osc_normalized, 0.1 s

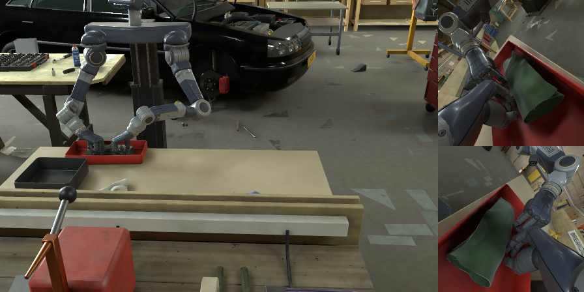R 438 -141 842, 21 7 -98, 0 100 7, 4, tips 15 37 125, 24 56 126, 6 57 126, -10 40 66, -21 39 59. L 432 -30 842, 21 -7 -98, 0 100 -7, 5, tips 15 -37 125, 24 -56 125, 6 -57 126, -10 -40 66, -21 -39 60. Base. Camera 2220 527 1744, -90 -5 -43, -5 100 -1

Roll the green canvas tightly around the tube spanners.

[-0.011, -0.002, -0.002, 0.000, 0.000, 0.000, 0.91, 0.000, 0.000, 0.000, -0.007, 0.006, -0.006, 0.000, 0.000, 0.000, 0.000, 0.000, 0.000, 0.000, 0.000, 0.000, -0.012, -0.001, 0.002, 0.000, 0.000, 0.000, 0.89, 0.000, 0.000, 0.000, 0.000, 0.000, 0.000, 0.000, 0.000, 0.000, 0.000, 0.000, 0.000, 0.000, 0.000, 0.000, 0.000, 0.000, 0.000]
